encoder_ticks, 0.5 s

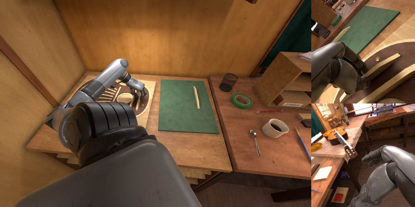R joints -40 60 64 118 -85 63 -129, 417 -425 1244, 47 60 -65, 77 -64 -3, 96, tips 17 -13 122, 29 106 123, 6 107 125, -18 107 121. L joints -37 46 45 96 96 -81 -76, 255 616 907, 8 1 -100, -79 62 -6, 5, tips 17 -36 123, 24 -58 125, 6 -57 125, -14 -42 56. Torso joints 724. Base. Head 62 48. Camera 86 70 1477, 31 59 -75, 89 -46 0
1595,2733,2774,3396,1085,2763,581,96,17,-13,122,29,106,123,6,107,125,-18,107,121,1631,2566,2561,3135,3138,1127,1188,5,17,-36,123,24,-58,125,6,-57,125,-14,-42,56,724,0,0,2048,2759,2597

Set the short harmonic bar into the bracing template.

1595,2733,2773,3396,1085,2763,580,96,17,-13,122,29,106,124,6,107,125,-18,107,121,1649,2577,2549,3103,3153,1106,1170,0,19,-50,119,24,-51,122,6,-51,122,-13,-42,56,724,0,0,2048,2759,2597
